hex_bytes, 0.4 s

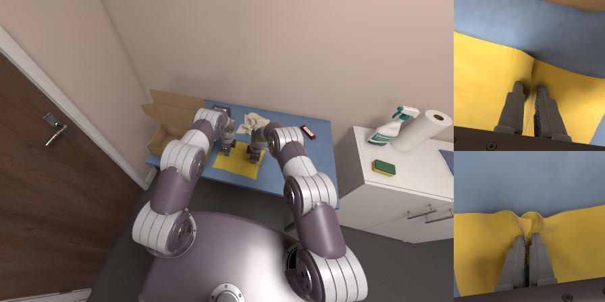R 148 823 500, 0 100 0, -25 0 -97, 9. L 2 823 554, 0 100 -1, 25 1 97, 18. Base. Camera 1637, 0 82 57, 100 0 0

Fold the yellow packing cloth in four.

800800800800800800E7E8017AD8047F38177FFE6A800800800
